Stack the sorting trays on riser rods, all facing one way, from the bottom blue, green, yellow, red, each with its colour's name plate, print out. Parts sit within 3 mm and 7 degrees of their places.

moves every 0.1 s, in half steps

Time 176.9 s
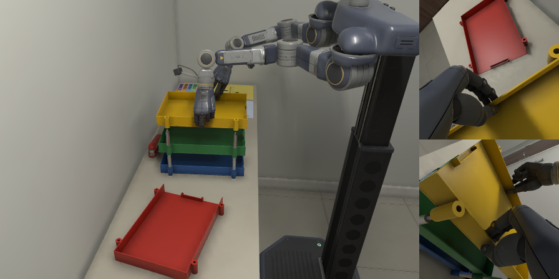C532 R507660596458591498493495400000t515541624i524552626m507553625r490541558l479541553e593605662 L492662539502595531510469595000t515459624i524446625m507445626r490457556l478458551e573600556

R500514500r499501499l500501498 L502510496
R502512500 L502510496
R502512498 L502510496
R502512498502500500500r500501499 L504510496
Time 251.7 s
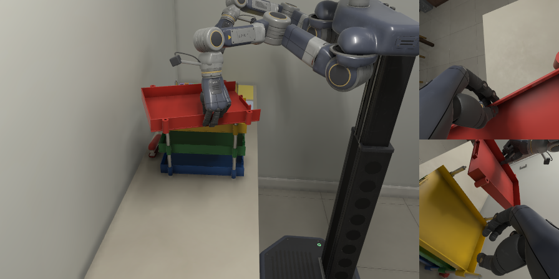C532 R507615597458591499492495400028t515525625i523568625m506568625r490540566l479539560e591588663 L498630485488594531470467590000t515460624i524448626m507446625r489457555l478458550e556577545

L505500604504522500500e550518537
L505498604504520500500e545512529
L501496604504522502500e545506525
L495496603504524502500e536502518
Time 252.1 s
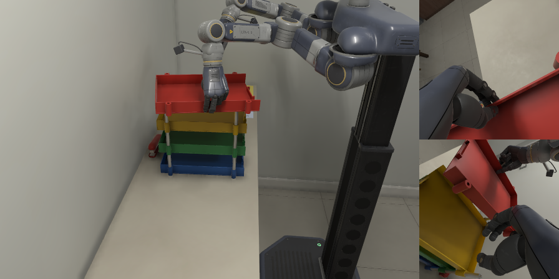C532 R507615597458591499492495400028t515525625i523568625m506568625r490540566l479539560e591588663 L499630509494594532485467593000t515460624i524448626m507446625r489457555l478458550e568581553

L487498602504524502500e525500511
L480498597504524502500e511500505
L477496585504522500500e496496498
L477496569504518500500e487496495
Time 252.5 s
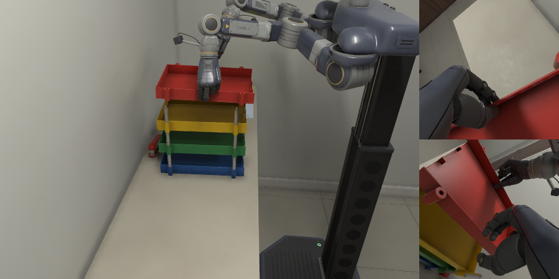C532 R507615597458591499492495400028t515525625i523568625m506568625r490540566l479539560e591588663 L495630531500595533502467595000t515460624i524448626m507446625r489457555l478458550e573582556

L483496548504512502500e487494495
L491498529504506502500e487494495
L497496512
hold
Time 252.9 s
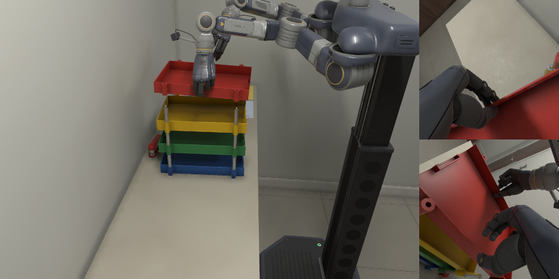C532 R507615597458591499492495400028t515525625i523568625m506568625r490540566l479539560e591588663 L492630539502595532508468594000t515460624i524448626m507446625r489457555l478458550e572582555

L504496496506500499500t506464480i493522488
hold
R504502496 L502496496
R513512495500506504500
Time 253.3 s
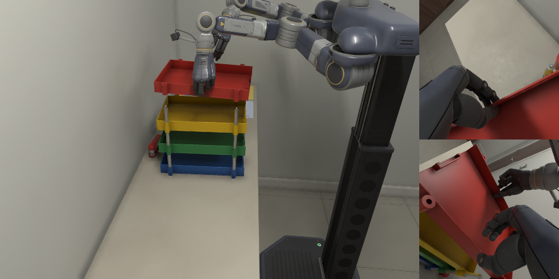C532 R507615597458591499492495400028t515525625i523568625m506568625r490540566l479539560e591589663 L492630539502594533508467594000t516460624i525448626m507446625r489457555l478458550e572582555

R523524491503510506500t500506500i500497501m500496500 L504496498504500498500
R523536491503510506500i500496500m500495500
R515544494500506504500t500506500i500495500m500495500
R508542495500504502500t500506500i500494500m500495500e508518501 L502496496
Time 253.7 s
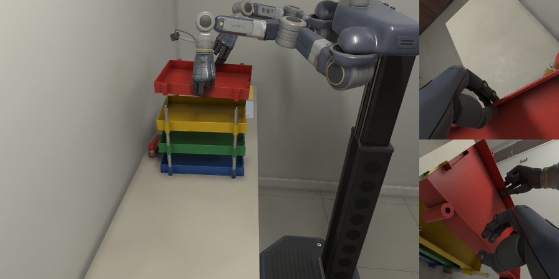C532 R511623596455589502486496401018t515531625i523564625m506564625r490540566l479539560e596592664 L492630539503594533507466594000t516460624i525448626m507446625r489457555l478458550e571582555

R504534496t500505500i500495500m500495500e504510500 Le494498497
R502518496t500505500i500494500m500495500
Rt500506500i500494500m500494500
R504498498t500506500i500494500m500494500
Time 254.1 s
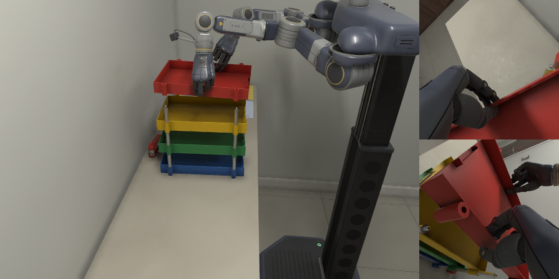C532 R511628596454589503485496401005t515537625i524557626m506558626r490540566l479539560e597594664 L492630539503594533507466594000t516460624i525448626m507446625r489457555l478458550e571582555

Rt500506500i500494500m500494500
Rt500503499i500498499m500499499
R502500498t501517493i498492496m500493495r500500498l500500498
R498506498500496498500t504531484i496486493m499486491r500500497 L504504496504498500500
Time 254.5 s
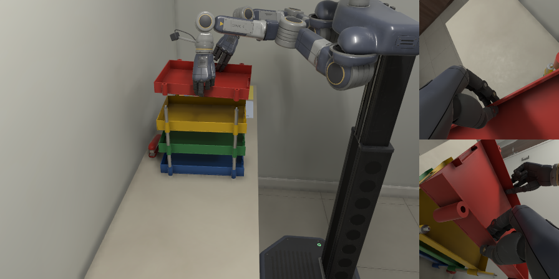C532 R511628596454589503485496401000t515540625i524554626m506555626r490540566l479539560e597594664 L492630539503594533507466594000t516460624i525448626m507446624r489457555l478458550e571582555

R494514499500494498500t506538477i495480490m498481488r500500497l501500497 L504512496504494498500
R490518499498494498500t505537478m498482489r500500497 L504516496502494496500
R488518499498494496500t505536479m497481489r500500497l501501497 L504516496502494496500
R490516499500494496500r500500497 L504514496502494496500
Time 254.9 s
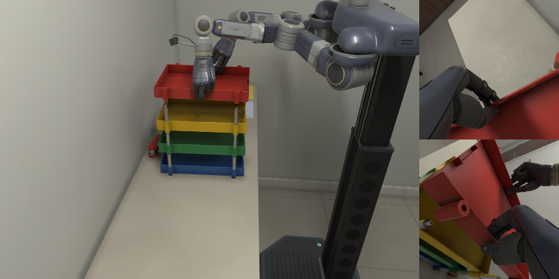C532 R508632596456590500490495401000t515543624i524554625m506554625r490540562l479539556e594597664 L492634538503594533502467594000t516460624i525448626m507446625r489457555l478458550e570584555

R494514499500494498500r500500497l500500498 L504510496504494498500
R500508498r500500497l500500498 L504504498
L504500498502500500500
Rr500501498l500501498 L504496498
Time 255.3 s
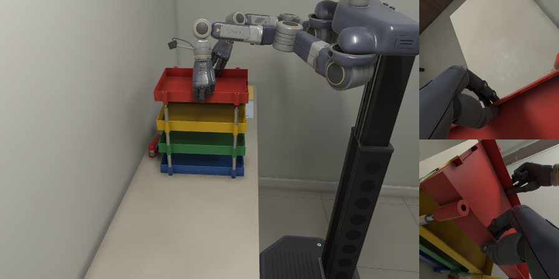C532 R507634596457590498492494400000t515542624i524554625m507554625r490540559l479540554e593599663 L492636538504594533500467594000t516460624i525448626m507446625r489457555l478458550e569585554

hold
hold
Rr499501499l500501499
R500498496
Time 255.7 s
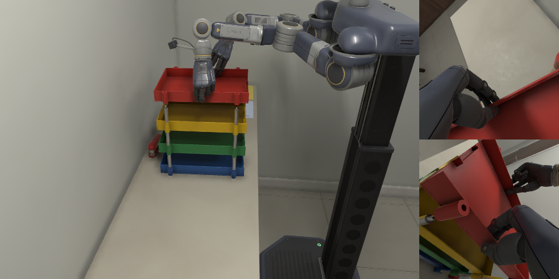C532 R507634596457590498492494400000t515542624i524554625m507554625r490541557l478541552e593599663 L492636538504595532500468595000t516460624i525448626m507446625r489457555l478458550e569585554

hold
Rt506536478r500501499
R504498496
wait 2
R502508498498500502500 L504502500502500502500
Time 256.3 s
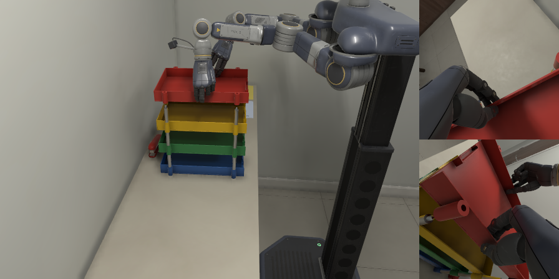C532 R507634596457590498492494400000t515542624i524553625m507554625r490542556l478541551e593599663 L492636538504595532500468595000t516460624i525448626m507446625r489457555l478458550e569585554

R502516498496500502500 L504506500500498504500
R502512498498500502500
Re498496500
Le498496498
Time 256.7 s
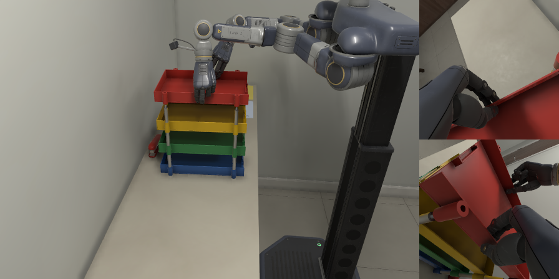C532 R507636597456590497492493401000t515542624i524553625m507554625r490542556l478541551e594601663 L492637538502595531500469595000t516460624i525448626m507446625r489457555l478458550e570587555

hold
L502498498
hold
hold
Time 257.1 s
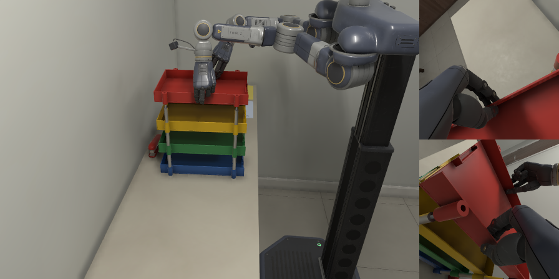C532 R507636596456590497492493401000t515542624i524553625m507554625r490542556l478541551e594601663 L492637538502595531500469595000t516460624i525448626m507446625r489457555l478458550e570587555

R502502498 L504500498
R502504498 L504504498t507464480i493523488
R504508496 L504508498
R504510496 L504508498
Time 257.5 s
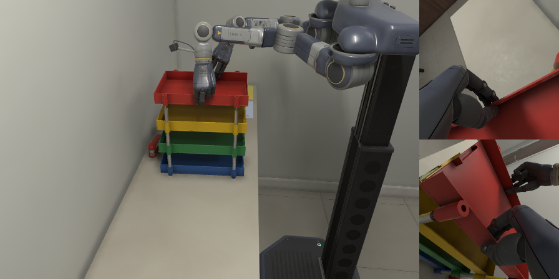C532 R507638596456590497492493401000t515542624i524553625m507554625r490542556l478541551e594601663 L492639538502595531500469595000t516460624i524448626m507446625r489457555l478458550e570587555

R502510498 L504508498e498498498
R502508498 L502508498504500500500e494498497
R504508496 L502506498e492502497
R502508496 L504506496e496502498
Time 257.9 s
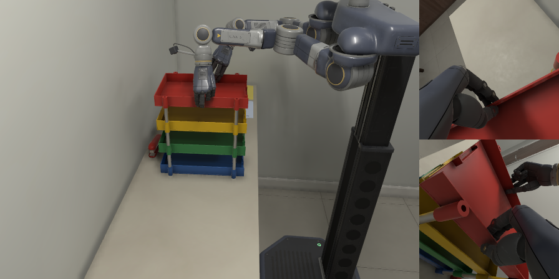C532 R507640596456590497492493401000t515542624i524553625m507554625r490542556l478541551e594603663 L492641539502595531500469595000t516460624i524448626m507446625r489457555l478458550e570588555

Le496500498
R504500496
hold
hold
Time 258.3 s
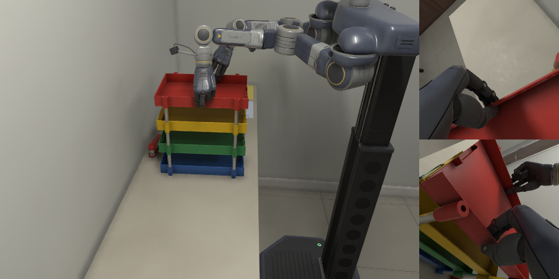C532 R507641596456590497492493401000t515542624i524553625m507554625r490542556l478541551e594604663 L492641538502595531500469595000t516460624i524448626m507446624r489457555l478458550e570588555

Rt505529486i496485493m498486493 L502500498500500500500t505472486i495518492m498512494
R502498498t501510496i499495498m499495498 Lt502490497i499506498m499504499
R502496498t500499500i500501500m501501500 L502498498t500501500i499499500m500499500
Rt500498500i500502500m501502500 L502498498t500502500i499498500m501498500
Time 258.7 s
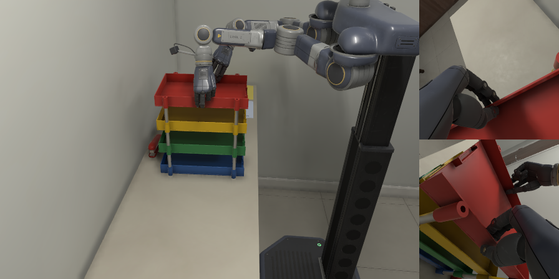C532 R507640596456590497492493401000t515540624i524554625m506555625r490542556l478541551e594603663 L492641538502595530500470595000t516462624i525447626m507446625r489457555l478458550e570589555

Rt500498500i500503500m501503500 Lt500503500i500496500m501496500
R502494498t500501500i500500499m500500499 L502494498t500499500i499500500m500500499
R502482498t500496500i500504500m501504500r500500501 L502482498t500504500i499496500m500496500
R504466498t500492500i500508500m500507500r500498503l500499504 L504468496t500511500i499486500m500488501r500501502l500501501
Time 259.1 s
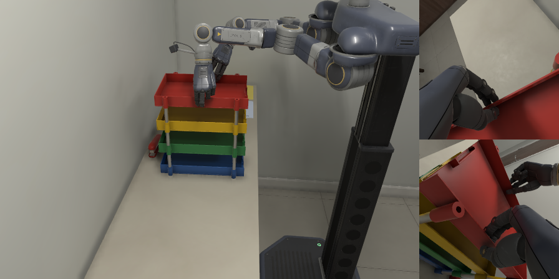C532 R507638596456590497492493401006t515537624i524558625m507558625r490542557l478541552e594603663 L492638539502595531500469595007t516465624i523443626m508442624r489457556l478458550e570588555

R504454498t500492500r500498506l500499503 L504454496i500486500m499489501r500502506l501502505e491470495
R502450500t500494500m499504500r500499504l501497504 L503450492t499507500i500491499r500501504l501501504
R494458517500510496500l501498503e494468501 L502458462498506500500m499498500r500501506l501501506
R486470538499522492500r500500502l501499503e504468504 L504472429494514501500r500501505
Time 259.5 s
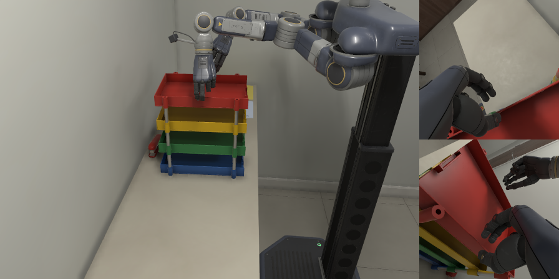C532 R506629600458591499487493401019t515530624i524564625m506564625r490540562l479539556e593597663 L492629533503596529503470595027t515474624i523432625m506432625r490459562l479460556e570582554

R481488550499530492500e513478505 L506494407492518501500r500501505l500501504
R480504554499534492500r500500502l500500502e512486503 L507514399490522501500r500500502l500500502e494508499
R481524552497534490500r500500502e512494503 L511524394490522501500r500500501e496520500
R483540546497536490500r500500502 L513528396490522503500e492524499
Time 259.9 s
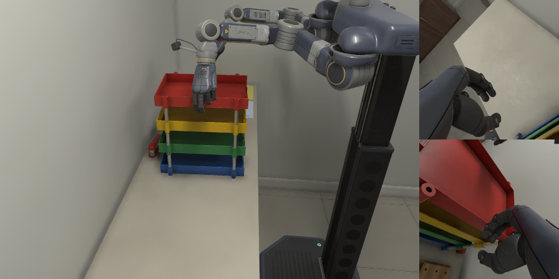C532 R501632612465594507462493408019t515530624i524564625m506564625r490540564l479539559e596593664 L494633511506597522518477596027t515474624i523431625m506432625r490460566l478461559e569584554

R486550542497536492500r500500502l500501501 L515528396490520503500e490522497
R486550540497534492500 L517528398490520503500e487514495
R486552540495534492500 L521528397488522505500e483510492
R486552540495536492500 L521528397488522505500e483506492
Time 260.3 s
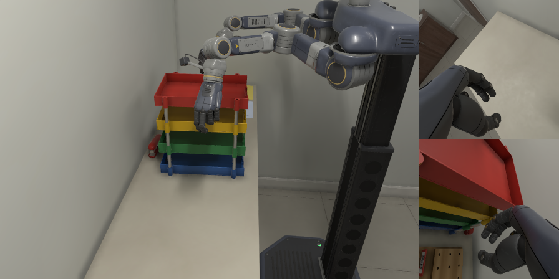C532 R498643621474596512439493421019t515530624i524564625m506564625r490540566l478539559e598594664 L497639489507599514534485593027t515474624i523431625m506432625r490460566l478461559e567587553

R488552538495536492500 L523528399490520505500
R488554534493534493500 L525528399490520505500
R492558521493534495500 L527528398490522505500
R497564508492536497500e494510499 L531530400490522505500e454490469
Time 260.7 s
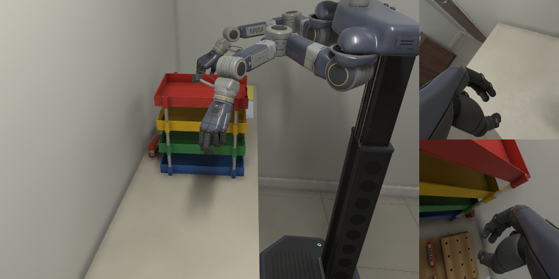C532 R496657628483598512420493441019t515530624i524564625m506564625r490540566l478539560e597597664 L502645467505600507549492587027t515474624i523431625m506432625r490460566l478461559e560588549

R500566500492536499500e492510497 L533528400490522505500e450484461
R502568500492534499500e487518495 L535528400490522505500
R500568500492534497500e485528494 L538528401493522507500
R500568500490536497500e485536492 L540528403493522507500
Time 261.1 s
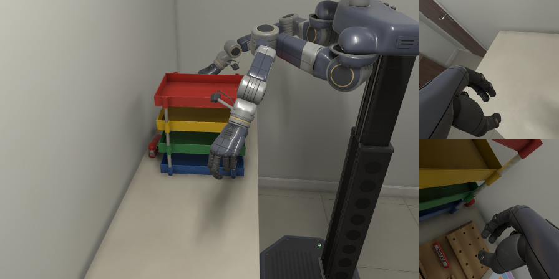C532 R496672629488599510407492464019t515530624i524564625m506564625r490540566l478539560e595601663 L510652445501600501562499578027t515474624i523431625m506432625r490460566l478461559e547585538

R500570500490536497500 L542530403493522507500
R500570502492536497500 L544528405493522507500
R500568502492536497500 L546528405493522509500
R502566502492536497500 L546528405493522509500
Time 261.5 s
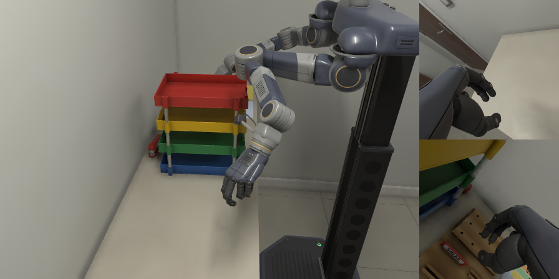C532 R495688629492600505401493491019t515530624i524564625m506564625r490540566l478539560e595615660 L519658424495600496574506567027t515474624i523431625m506432625r490460566l478461559e533597519

R500566502492534497500 L550528406493522509500
R500566502492532497500e497564470 L552528408493522509500e478554372
R502554502494522499500e495546474 L553528410495522509500e489544364
R502540500498512500500e496530482 L551528414495520509500e504540369
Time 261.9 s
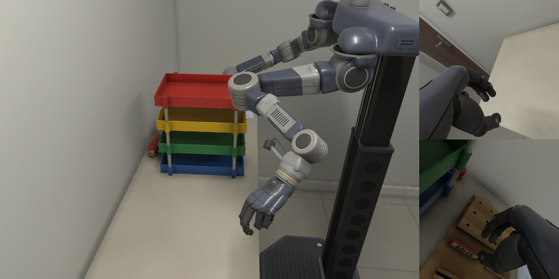C532 R495701629495600500401495512019t515530624i524564625m506564625r490540566l478539560e595628654 L529664404488599493583514554027t515474624i523431625m506432625r490460566l478461559e527609490

R502520498e495516490 L543522431495516507500e511530398
R502506500e496506496 L531514454496510504500
L516504478
R502500502 L506500495500502502500
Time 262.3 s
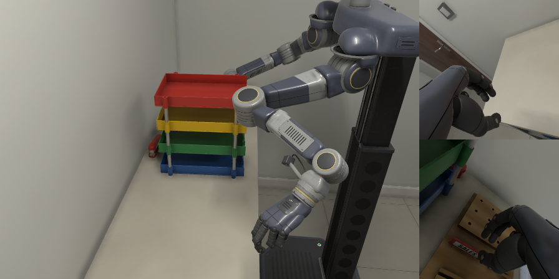C532 R495703629495600501401495513019t515530624i524564625m506564625r490540566l478539560e595630653 L534667395485599492586517548027t515474624i523431625m506432625r490460566l478461559e529614474

hold
hold
hold
hold
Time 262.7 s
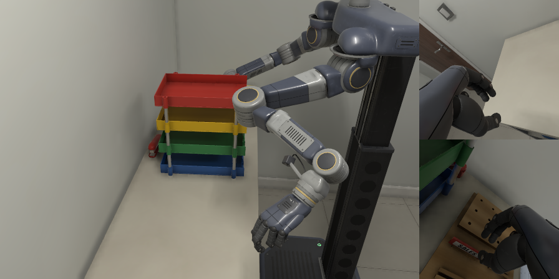C532 R495703629495600501401495513019t515530624i524564625m506564625r490540566l478539560e595630653 L534667396485598492586517547027t515474624i523431625m506432625r490460566l478461559e530614473

R502498502
hold
R502498502
hold
hold
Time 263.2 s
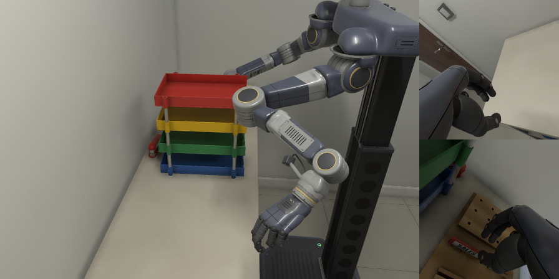C532 R495703630495600501401495513019t515530624i524564625m506564625r490540566l478539560e595630653 L534667396485598492586517547027t515474624i523431625m506432625r490460566l478461559e530614473

R504520500t500505500i500496500m500496500
R504542500
R502550500i500496500m500496500
R502542500t500504500i500496500m500496500
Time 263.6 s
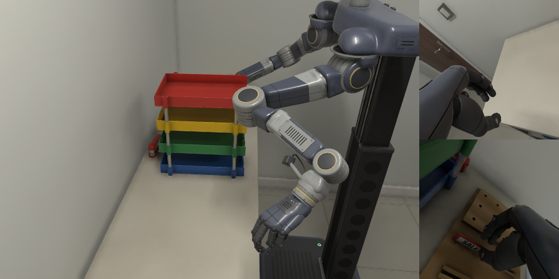C532 R495710630495600501401495513011t515534624i524560625m506560625r490540566l478539560e595634651 L534667396485598492586517547027t515474624i523431625m506432625r490460566l478461559e530614473

R502524500t500504500i500496500m500496500
Rt500504500i500496500m500496500
Rt500504500i500496500m500495500
Rt500504500i500496500m500495500
